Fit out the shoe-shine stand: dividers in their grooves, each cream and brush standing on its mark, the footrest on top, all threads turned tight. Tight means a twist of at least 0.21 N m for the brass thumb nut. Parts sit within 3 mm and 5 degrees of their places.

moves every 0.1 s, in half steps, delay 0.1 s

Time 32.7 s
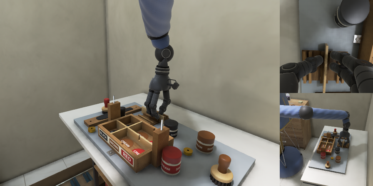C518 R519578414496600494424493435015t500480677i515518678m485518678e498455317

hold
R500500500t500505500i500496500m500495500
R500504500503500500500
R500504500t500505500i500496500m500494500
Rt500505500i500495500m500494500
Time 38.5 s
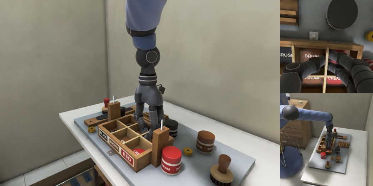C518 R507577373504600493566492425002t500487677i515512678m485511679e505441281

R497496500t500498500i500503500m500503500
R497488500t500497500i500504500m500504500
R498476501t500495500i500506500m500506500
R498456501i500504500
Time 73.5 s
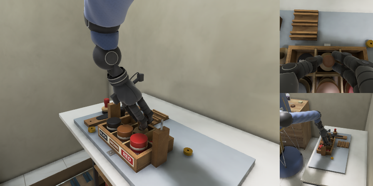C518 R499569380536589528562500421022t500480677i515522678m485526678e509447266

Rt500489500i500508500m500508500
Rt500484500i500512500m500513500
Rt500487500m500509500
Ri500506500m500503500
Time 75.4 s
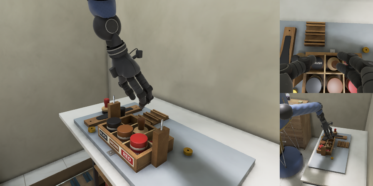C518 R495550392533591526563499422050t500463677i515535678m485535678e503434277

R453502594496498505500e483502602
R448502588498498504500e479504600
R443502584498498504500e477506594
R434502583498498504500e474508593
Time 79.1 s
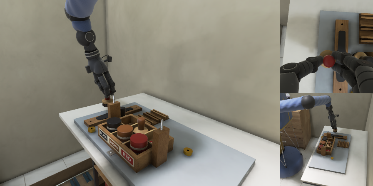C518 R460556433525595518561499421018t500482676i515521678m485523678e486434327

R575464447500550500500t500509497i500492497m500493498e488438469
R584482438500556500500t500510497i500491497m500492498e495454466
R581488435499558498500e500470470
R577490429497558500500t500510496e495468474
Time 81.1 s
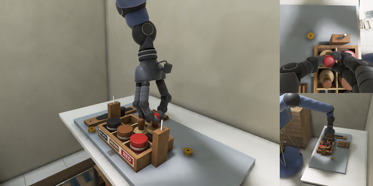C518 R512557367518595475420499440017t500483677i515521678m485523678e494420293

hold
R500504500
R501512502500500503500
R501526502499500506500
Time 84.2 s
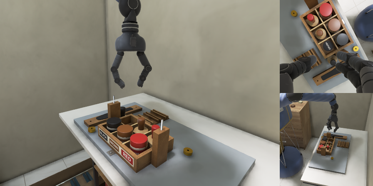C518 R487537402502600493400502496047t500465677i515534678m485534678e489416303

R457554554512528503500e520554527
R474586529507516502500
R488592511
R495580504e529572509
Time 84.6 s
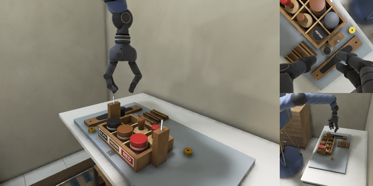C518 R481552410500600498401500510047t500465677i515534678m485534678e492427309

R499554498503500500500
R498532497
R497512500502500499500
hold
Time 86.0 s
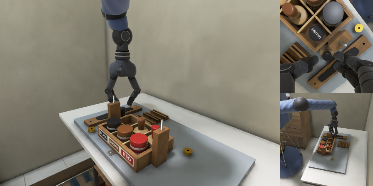C518 R481564410500600499401500510035t500470677i515528678m485529678e496437310

R497538500t500504499i500496499m500496499
R498524501t500499500i500501500m500499500
R497508500
hold
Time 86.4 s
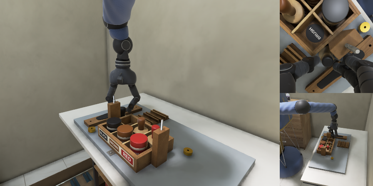C518 R481571410500600499401500510030t500473676i515525678m485527678e497441311

R497498500
hold
hold
hold
Rt500504500i500496500m500496500
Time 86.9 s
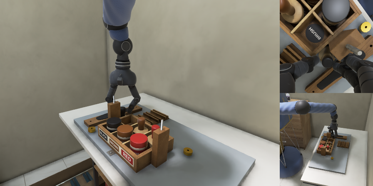C518 R481571409500600499401500510032t500472676i515526678m485527678e497441311

hold
Rt500504500i500496500m500496500
Rt500504500i500496500m500496500
Rt500504500i500496500m500496500
Rt500504500i500495500m500496500
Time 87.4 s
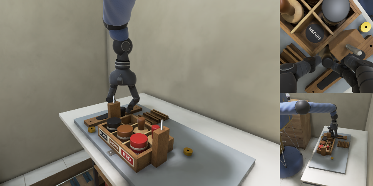C518 R481571409500600499401500510021t500478676i515521678m485521678e497441311

Rt500501500i500495500m500496500
R497496500t500499500i500498500m500501500
R498488501t500503499i500498499m500498499
R498478504t500508497i500496498m500496498e494486505
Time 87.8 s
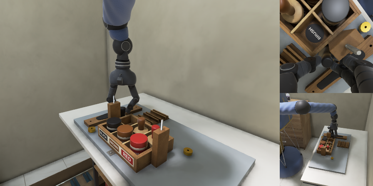C518 R481571409500600499401500510020t500478677i515520679m485520678e497441311

R498456507t500511496i500493497m500493498
R499436508t500506498i500496498m500496499
R500416510m500495499
R499404513i500495499
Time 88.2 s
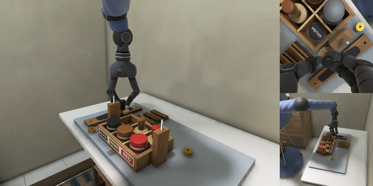C518 R481558411500600499401500510017t500480676i515519678m485520678e495434310

R501398512499494498500e474442499
R504398505499486498500e472438493
R511420475498462501500t500507498i500494498m500494498e485446469
R521452445498436501500t500508497
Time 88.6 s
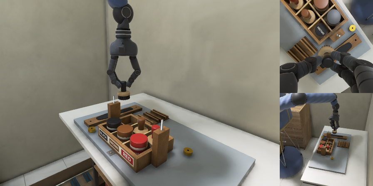C518 R483539411500600499400500496017t500480676i515519678m485519678e490421306

R527484428500422500500t500509497i500493497
R525508429500422500500m500493497
R519542444498438501500e514506462
R513570461497456500500m500493498e518524484
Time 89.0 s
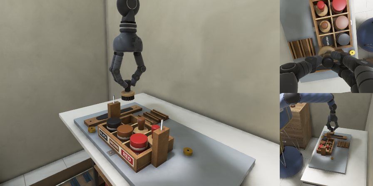C518 R488540396500600499416500446016t500480676i515519678m485519677e492417293

R505580479499476498500e520538500
R500566493e519538506
R496544498e513530508
R497526500500500500500t500507498i500494498m500494498
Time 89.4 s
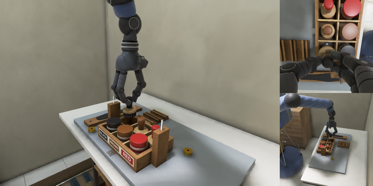C518 R489555394501600499422500438017t500480676i515519678m485519678e496424294

R497510500t500506499i500495499m500495499
Rt500506498
hold
Rm500495498
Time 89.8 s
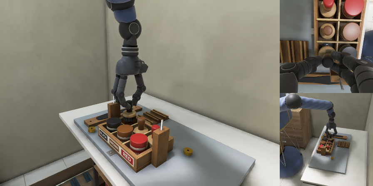C518 R489557393500600499422499438017t500480676i515519678m485519678e496425294

R498498501
R498504501
R498514501501500502500
R498528501
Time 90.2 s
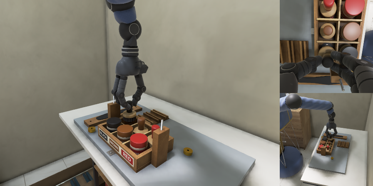C518 R489559394500600499422499438017t500480676i515519678m485519678e497426295

R500536500501500504500
R499538498
R497532500
R496520501
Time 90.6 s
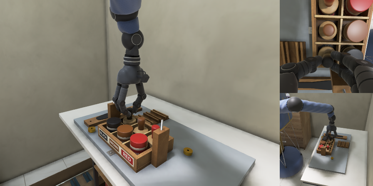C518 R490567393498600499422498438017t500480676i515519678m485519678e499432295

R496512501
R498504501
hold
Rt500507498i500494498m500494498
Rt500508498
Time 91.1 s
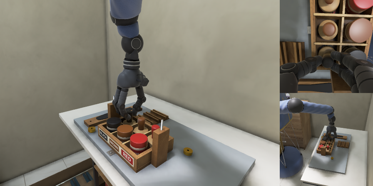C518 R490568394498600499422498437018t500480676i515519678m485520678e499433296

R497500500t500506498i500495498m500495498
Rt500502499i500498499m500498499
Rt500499500i500501500m500501500
Rt500498500i500502500m500502500
Rt500497500i500504500m500504500
Rt500496500i500505500m500504500
Rt500495500i500505500m500505500
Rm500503500
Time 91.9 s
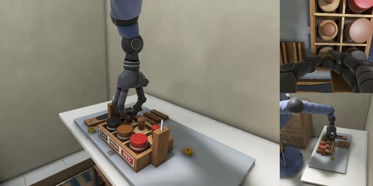C518 R490569394498600499422498437026t500476676i515524678m485524678e499433296

hold
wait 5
R498496501
R498488501
R497478500e496486498
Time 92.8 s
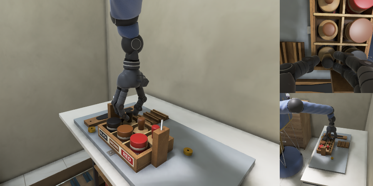C518 R490568394498600499422498437031t500473676i515526678m485526678e499433296

R497462500
R497446500
R497428502
R498422507500506500500
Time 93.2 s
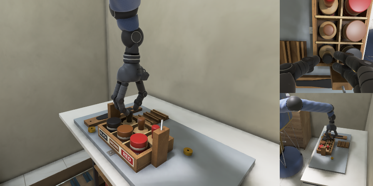C518 R490560394498600500422498438031t500473676i515526678m485526678e497426293

R500434530499528498500e485478513
R500460554499554498500e486500545
R498496571497570500500e493528565
R493526575497578500500e500550572
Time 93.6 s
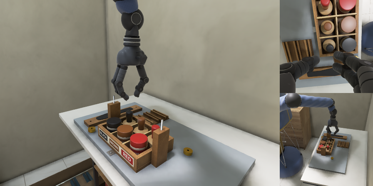C518 R490548401499600500408499460031t500473676i515526678m485526678e494425300

R485542568499580498500e500558572
R472542560500578497500e501558562
R456540552500580497500e500558557
R446540547500580497500e499558553
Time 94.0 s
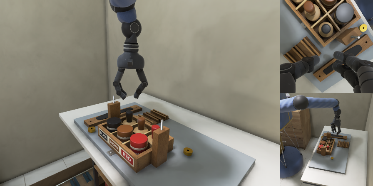C518 R486557415499600499402499518031t500473676i515526678m485526678e494436314

R438542541500578497500e496558552
R433548534499574498500e497560547
R445550526500558500500e498556538
R465550513500536500500
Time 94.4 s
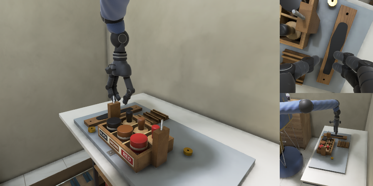C518 R473567424500600498425501567031t500473676i515526678m485526678e493447324

R482540506502518499500
R491526502
R497510500500502500500
hold
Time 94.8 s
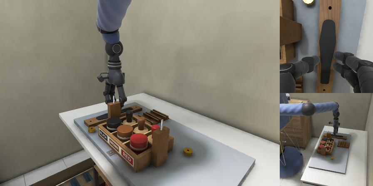C518 R470575425500600499434501575031t500473676i515526678m485526678e493452326

hold
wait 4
R499498498
hold
R497498500
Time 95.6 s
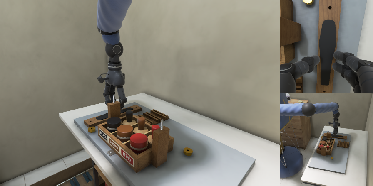C518 R471575425500600499434501576031t500473676i515526678m485526678e494452326

hold
Rt500495500i500504500m500505500
Rt500487500i500513500m500513500
R498500501t500485500i500515500m500515500
R498504501i500511500
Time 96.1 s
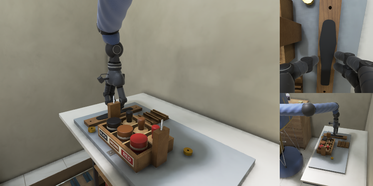C518 R470575425500600499434501575047t500464677i515534678m485534678e494453326

R498512501t500495500m500505500
R497524502
R497534502
R497530502
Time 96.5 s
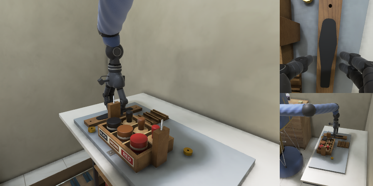C518 R470580425500600498434501575061t500457677i515541678m485541678e494456327

R498518501
R497506500
hold
hold
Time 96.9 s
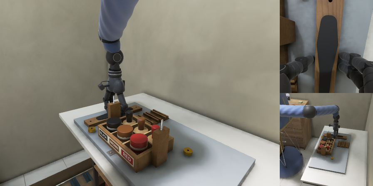C518 R470583425500600499434501575061t500457677i515541678m485541678e494458327

hold
Rt500505500i500495500m500495500
hold
Rt500505500i500495500m500495500
Rt500505500i500495500m500495500
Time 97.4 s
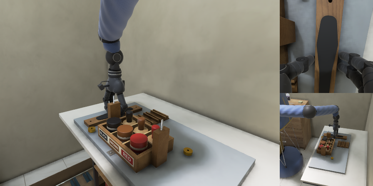C518 R470583425500600499434501575054t500461677i515538678m485537678e494458327

Rt500501500i500495500m500495500
Ri500495500m500501500
Rt500505499i500497499m500497499
Rt500514497i500492498m500491498
Rt500521494i500486496m500485496
R498496501t500522494i500484496m500484496
R498488501i500483496m500483496
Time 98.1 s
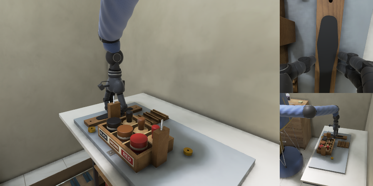C518 R470583425500600499434501575048t500464676i515535678m485535678e494458327

R497474500
R497452500e497470492
R497430500e494458492
R497408500500498500500e490442490
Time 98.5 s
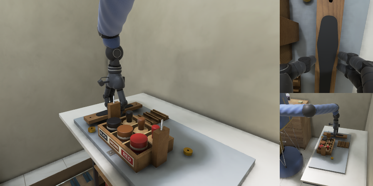C518 R471575425500600499434501576048t500465676i515535678m485535678e493452326

R497396500e478414491
R500390493500494500500e475406483
R504390485500486500500e483420473
R516400464498468501500e494434455
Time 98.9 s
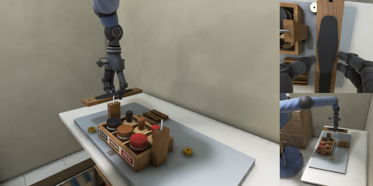C518 R471553423500600500430501572048t500465676i515535678m485535678e490434321

R526416444498452501500e501438440
R533436424498436501500e507444425
R537456411499424498500e511454417
R540470406499418498500e512462412
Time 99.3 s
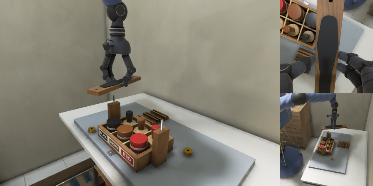C518 R478539408501600499406501534048t500465676i515535678m485535678e491421304

R541478408498418501500e511468413
R541480408498416501500e508468412
R540482406498416501500e509478411
R540490406499418498500e514496411
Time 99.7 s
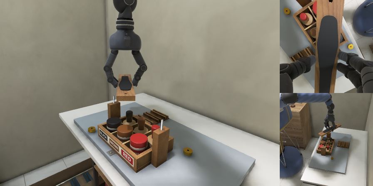C518 R487535389500600499403500474048t500465676i515535678m485535678e493414284

R538504410499424498500e514504418
R525528437499444498500e515514449
R514546462497466500500e516522478
R505544486498484501500e513524498
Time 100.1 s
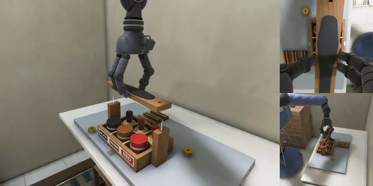C518 R494541374501600499423500437048t500465676i515535678m485535678e496416272

R500528497
R497508500
hold
hold
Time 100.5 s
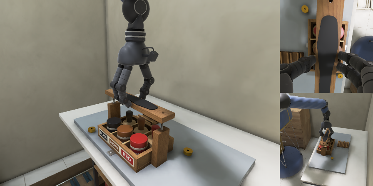C518 R494545373500600499424499435048t500465676i515535678m485535678e497418272

hold
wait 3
R497496502
hold
hold
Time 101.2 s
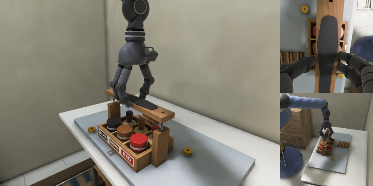C518 R494545374500600499424499435048t500465676i515535678m485535678e497418272

hold
R496502501499498498500
R496506501
R496508501
R497508500
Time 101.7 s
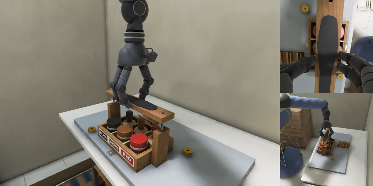C518 R494546374501600498425499434048t500465676i515535678m485535678e497418273

R497508500
R497504500
hold
hold
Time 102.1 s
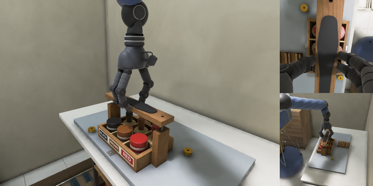C518 R494548374501600498425499434048t500465676i515535678m485535678e497420273

hold
R497502500
R497510500
R498520501
R498524501501502502500
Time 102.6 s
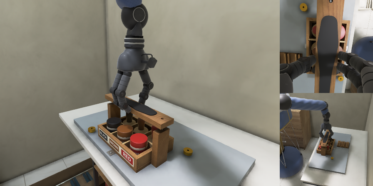C518 R494551374501600499425499434048t500465676i515535678m485535678e498421274

R497520500
R497512500
R497504500
hold
